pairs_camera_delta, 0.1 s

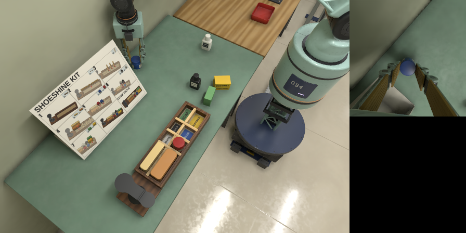R -197 -294 1225, 0 48 88, 100 -4 2, 47. Camera 1814, 0 -48 -88

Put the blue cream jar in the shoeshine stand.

position x=+0 y=-1 z=-2 rotation rx=+0.0 ry=+0.1 rz=+0.0 grip=-11
